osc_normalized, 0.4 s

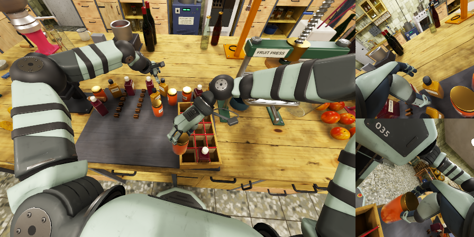R 313 49 225, -18 20 -96, -68 68 27, 45, tips 13 7 104, 20 65 105, 6 65 105, -8 36 47. L 659 243 174, 15 -28 -95, -94 -35 -5, 66, tips 12 0 105, 20 -79 105, 5 -79 105, -8 -34 55. Base. Head 13 56. Camera 125 17 620, 55 12 -83, 22 -98 0

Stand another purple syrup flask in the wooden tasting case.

[-0.013, -0.159, 0.069, -0.022, -0.008, 0.453, 0.25, 0.009, 0.000, 0.005, 0.000, 0.000, 0.000, 0.000, 0.000, 0.000, 0.000, 0.000, 0.000, 0.114, 0.402, -0.063, -0.217, -0.025, 0.202, -0.64, 0.000, 0.000, 0.000, 0.000, 0.000, 0.000, 0.000, 0.000, 0.000, 0.000, 0.000, 0.000, 0.000, 0.000, 0.000, 0.000, 0.000]
